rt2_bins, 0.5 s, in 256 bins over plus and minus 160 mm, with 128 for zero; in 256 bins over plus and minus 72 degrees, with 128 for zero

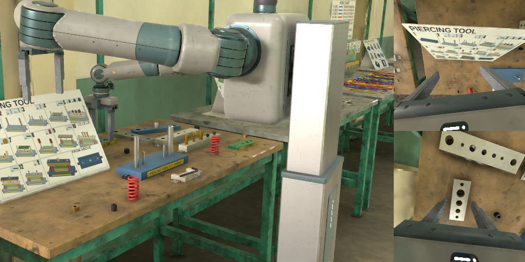R 791 -212 37, 0 0 -100, -100 1 0, 76. L 648 258 299, 0 0 -100, 0 -100 0, 128. Base. Camera -439 1418 579, 43 -87 -24, -89 -45 3

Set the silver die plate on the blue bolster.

0 128 128 119 128 128 128 104 128 128 128 128 128 128 0 128 128 128
